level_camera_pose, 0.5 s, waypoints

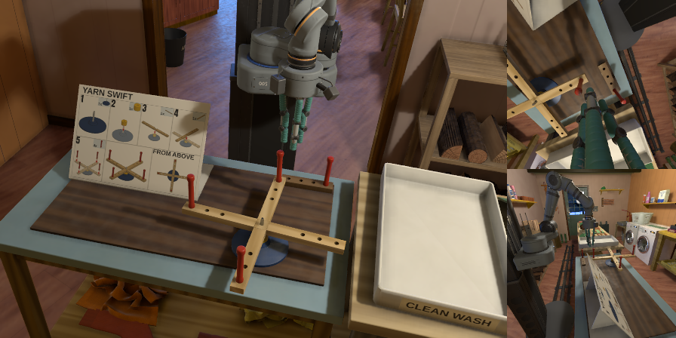R 132 625 984, 1 100 -1, -3 1 100, 29. Base. Camera 820, 3 59 81, 100 -6 0
R533656496501600499497501600029 B500500500

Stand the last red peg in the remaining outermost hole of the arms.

R561672507501600500497500600029
